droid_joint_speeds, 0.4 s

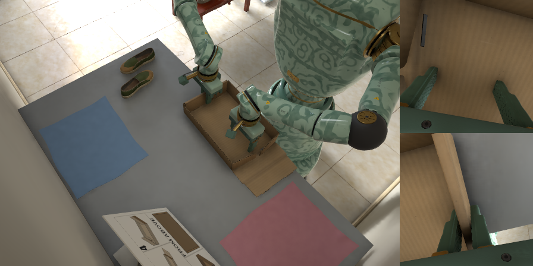R joints 96 31 -95 105 -129 99 -134, 487 -109 20, 0 1 -100, -3 -100 -1, 13. L joints 107 26 -109 102 113 -85 100, 492 93 15, 1 0 -100, -2 -100 0, 79. Torso joints 211. Base. Camera 941 428 926, -33 -41 -85, -80 60 2

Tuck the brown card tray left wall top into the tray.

[0.00, 0.00, 0.00, 0.00, 0.00, 0.00, 0.00, 1.00, 0.01, 0.00, 0.00, 0.00, 0.01, 0.00, 0.00, 0.27, 0.000, 0.000, 0.000, 0.000]
